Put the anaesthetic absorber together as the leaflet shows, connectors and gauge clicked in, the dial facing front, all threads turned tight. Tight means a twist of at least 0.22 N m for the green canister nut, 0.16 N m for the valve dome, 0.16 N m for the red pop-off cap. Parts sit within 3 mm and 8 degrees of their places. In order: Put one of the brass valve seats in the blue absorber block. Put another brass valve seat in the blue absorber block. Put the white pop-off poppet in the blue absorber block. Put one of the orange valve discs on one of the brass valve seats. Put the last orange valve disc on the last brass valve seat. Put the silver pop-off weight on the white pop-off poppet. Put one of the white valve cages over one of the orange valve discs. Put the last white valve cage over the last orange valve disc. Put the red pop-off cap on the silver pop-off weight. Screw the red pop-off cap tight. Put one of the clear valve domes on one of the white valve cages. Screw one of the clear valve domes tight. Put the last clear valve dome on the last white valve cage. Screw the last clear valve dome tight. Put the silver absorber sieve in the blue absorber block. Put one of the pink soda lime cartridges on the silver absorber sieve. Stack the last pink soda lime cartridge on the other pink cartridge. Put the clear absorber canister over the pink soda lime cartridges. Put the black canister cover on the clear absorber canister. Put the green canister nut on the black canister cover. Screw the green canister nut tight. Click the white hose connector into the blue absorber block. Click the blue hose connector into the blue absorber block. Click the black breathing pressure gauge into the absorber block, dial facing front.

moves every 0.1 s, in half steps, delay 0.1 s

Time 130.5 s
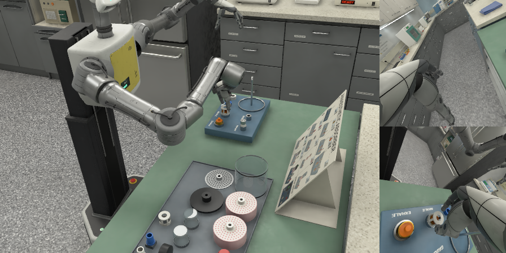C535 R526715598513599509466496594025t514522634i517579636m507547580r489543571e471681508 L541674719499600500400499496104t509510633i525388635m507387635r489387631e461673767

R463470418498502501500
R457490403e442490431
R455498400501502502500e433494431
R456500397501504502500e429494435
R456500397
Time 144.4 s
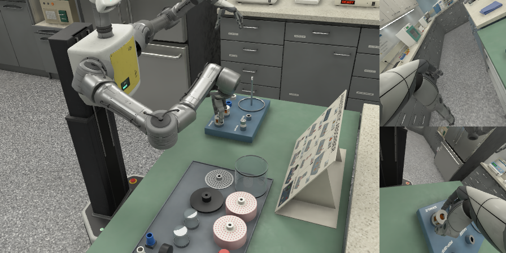C535 R518721582500600491479509597026t514522634i517580636m507547580r489543571e465678501 L541674719499600500400499496104t509510633i525388635m507387635r489387631e461674767

R498438490
R498426479500502500500
R495442448500510500500e478460468
R494466414501518502500
R493486397503528501500
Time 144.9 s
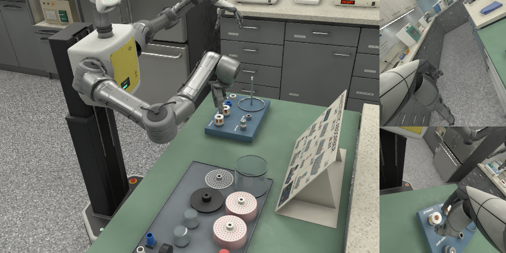C535 R517706574500600491484509598026t514522634i517580636m507547580r489543571e460668493 L541674719499600499400499496104t509510633i525388635m507387635r489387631e461674767

R495496396502534499500
R494500398502534499500
R494500398502536499500
R494498398500536500500
R493498397500536500500e432482462
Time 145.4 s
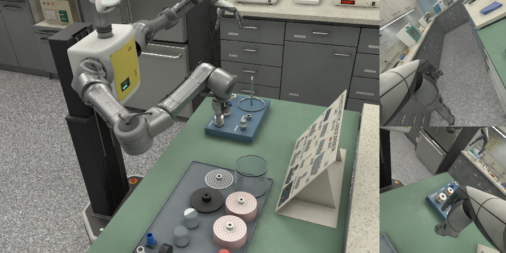C535 R516706546498600494516506598026t514522634i517580636m507547580r489543571e440667479 L541674719499600499400499496104t509510633i525388635m507387635r489387631e461674767

R493500397500536500500
R495500396502536499500
R495498396502536499500
R493498397500536500500
R494500398499536498500
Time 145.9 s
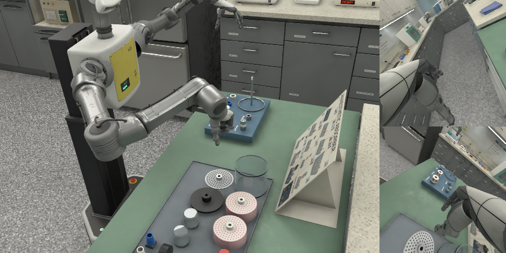C535 R514705517496600496549505587026t514522634i517580636m507547580r489543571e422663471 L541674719500600500400499496104t509510633i525388635m507387635r489387631e461674767

R492500399499534498500
R493498397501536497500e454484489
R494498398501536497500e462484492
R494500398499536498500e469488494
R494500398499536498500e473494494
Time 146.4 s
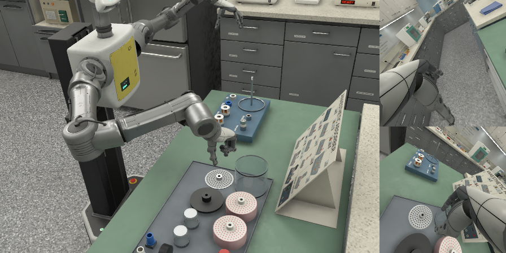C535 R513705489497600499576503565026t514522634i517580636m507547580r489543571e409660469 L541674719499600500400499496104t509510633i525388635m507387635r489387631e461674767

R494498398499534498500e481492497
R492498399499536498500
R494498398499536498500
R494498400499536498500
R494498400499536498500
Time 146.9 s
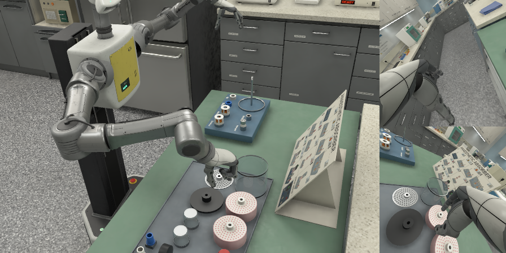C535 R511706460498600501593502536026t514522634i517580636m507547580r489543571e405658468 L541674719500600500400500496104t509510633i525388635m507387635r489387631e461674767

R494498400497536497500
R494498400497536497500
R494498398497536499500
R494498400497536499500e524498505
R495502402497534497500
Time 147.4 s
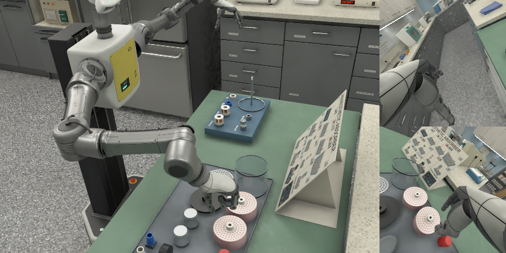C535 R510706432499600501600501502026t514522634i517580636m507547580r489543571e408659468 L541674719500600500400500496104t509510633i525388635m507387635r489387631e461674767

R495512411497528497500
R496524425497520499500
R499540452497512499500
R499550478
R499546494
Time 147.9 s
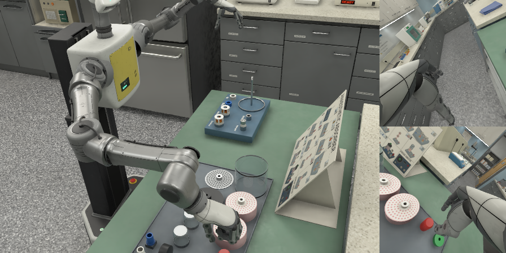C535 R509713412501600501598500483026t514522634i517580636m507547580r489543571e416664470 L541674718499600500400499496104t509510633i525388635m507387635r489387631e461674767

R498534501
R500518504
hold
hold
hold
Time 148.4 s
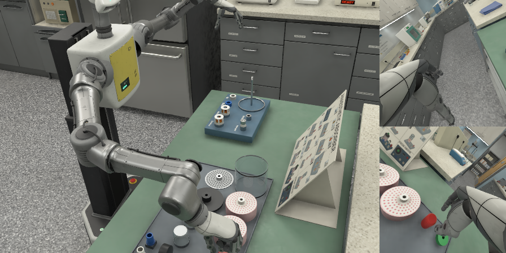C535 R509719412501600500598499483026t514522634i517580636m507547580r489543571e416666470 L541674719499600500400499496104t509510633i525388635m507387635r489387631e461674767

hold
hold
R497498503
hold
hold
R499498503
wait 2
R498514510501500502500t500503500i500498500
R499530518t500508499i500493499m500500498r500500499
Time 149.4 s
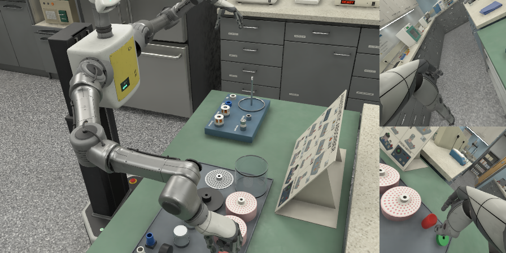C535 R509719412501600500598499483026t514522634i517580636m507547580r489543571e415667470 L541674719499600500400499496104t509510633i525388635m507387635r489387631e461674767

R500536515t500501500i499499500m500500501r500500501
R499534507m500500501
R498528505i500502500r500500501
R497520503
hold
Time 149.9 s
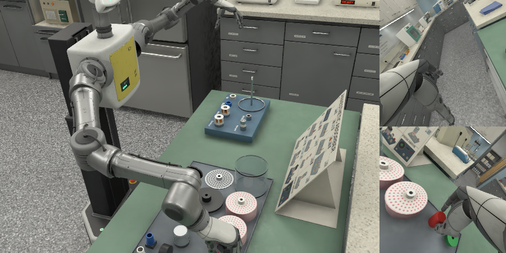C535 R509729415500600500598500483023t514523634i516578635m507547580r489543572e415671470 L541674719499600500400499496104t509510633i525388635m507387635r489387631e461674767

hold
hold
Rt501505500i500498500
Rt501506500i499496500
Rt501506500
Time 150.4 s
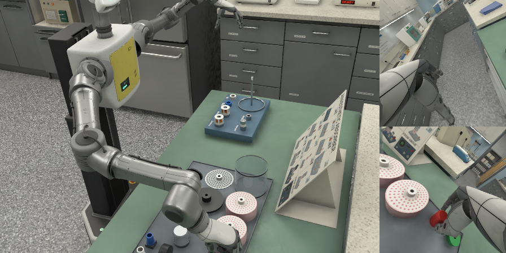C535 R509730415500600500598500483019t515527634i517577635m507547580r489543572e415671470 L541674719499600500400499496104t509510633i525388635m507387635r489387631e461674767

Rt501505500i500496500
Rt500502499i500499500
Rt500507498i501494499m500500498r500500498
Rt501511497i502489497m500500496r500500497
Rt501512497i502487497r500500497
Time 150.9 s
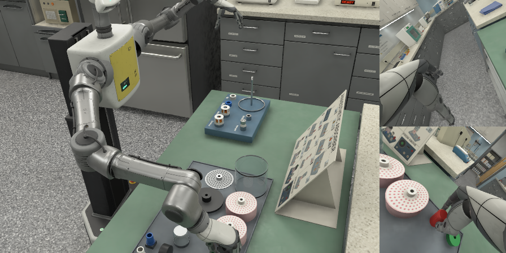C535 R509730415500600500598500483016t515529634i517575635m507547578r489543570e415671470 L541674719499600500400499496104t509510633i525388635m507387635r489387631e461674767

R499482503500496500500t501512497m500500497r500500497
R500452504500490500500t501512497m500500497r500500497
R500424511500482500500t501512497m500500497r500500497e513462499
R501408523500472500500t501512497m500500497r500500497
R505404543500466500500t501512497i501488497m500500497r500501497
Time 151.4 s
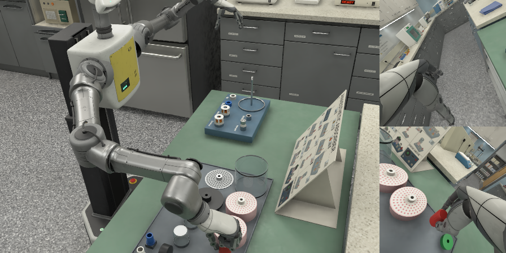C535 R510716418500600500600500496015t515530634i517575635m507547573r489543565e416664470 L541674718500600500400500496104t509510633i525388635m507387635r489387631e461674767

R510412563500464500500t501512497m500500497r500501497
R514428579503464501500t501512497m500500497r500501497
R516448593503462501500t501512497m500501497
R519464601502462499500t501512497r500501498
R519478605501464502500t501512497m500501498e509496501
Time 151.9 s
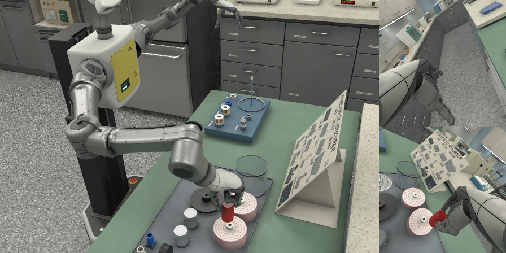C535 R515699439500600499595500530015t515530634i517575635m507548569r489545561e415659469 L541674719499600500400499496104t509510633i525388635m507387635r489387631e461674767

R520488607501464502500t501512497m500501499r500502499e517498504
R520496607502462499500t501512497e520502502
R520500609503462501500t501512497
R520496609503464501500t501512497
R519500610503464501500t501512497
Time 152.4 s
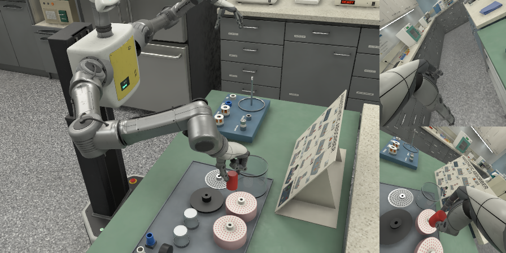C535 R521697469499600499579501561016t515530634i517575635m507549568r489547560e419659470 L541674719499600500400499496104t509510633i525388635m507387635r489387631e461673767

R520500607502462499500t501512497
R520498607502462499500t501512497
R520498607502464499500t501512497e551508517
R520498607503464501500t501512497e552508521
R520498607503464501500t501512497e561512526
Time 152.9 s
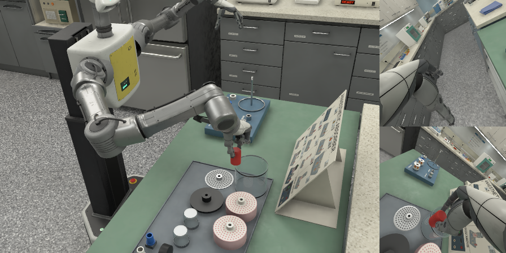C535 R527697498500600500553501585016t515530634i517575635m507549568r489547560e431662474 L541674719499600500400499496104t509510633i525388635m507387635r489387631e461674767

R519498605500464500500t501512497e560510529
R519498605500464500500t501512497e567510534
R519498605500464500500t501512497e569510540
R519500605502464499500t501512497e571506544
R519498605502464499500t501512497
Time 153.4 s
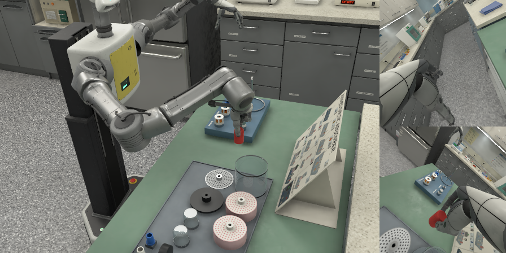C535 R533697527500600499521501598016t515530634i517575635m507549568r489547560e448664484 L541674719499600500400499496104t509510633i525388635m507387635r489387631e461673767

R518500603500464500500t501512497
R519500605500464500500t501512497
R519502605502464499500t501512497
R516506600502466499500t501512497
R515512591500468500500t501512497
